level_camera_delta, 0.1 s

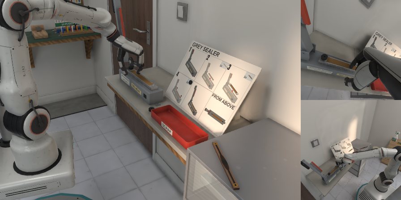R -91 470 1193, 0 100 3, 98 0 22, 23, tips 21 36 176, 22 98 178, 9 62 105, -14 57 94, -30 56 84. Base. Camera 592, 0 47 88, 100 0 0

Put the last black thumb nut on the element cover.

R515504451500493500499t500500500i500500500m500500500r500500499l500500500 B500500500
